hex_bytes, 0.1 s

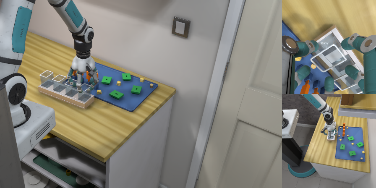R -199 783 1204, -2 100 4, -90 -3 44, 62, tips 0 -41 147, 43 -14 146, 22 31 146, -22 31 147, -41 -13 147. Base. Camera 894, 4 56 83, 100 -8 0

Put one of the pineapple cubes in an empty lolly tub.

7D07FB79F8017FF80FBF98008268057DA8068007EB7E98018127EA80181F80D800800800800
